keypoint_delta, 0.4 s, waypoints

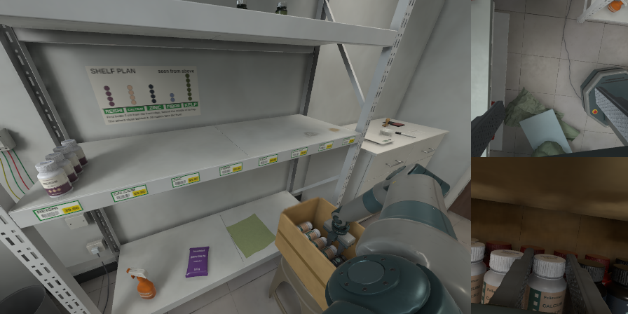R 503 831 561, 13 99 6, 42 0 -91, 45. L -711 2 -101, 0 100 0, 76 0 64, 128. Base. Head -40 28. Camera 1107, 0 46 89, 100 0 0

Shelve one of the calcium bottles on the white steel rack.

R500500500506500488495500512 L500500500500500499500500499 B500501500
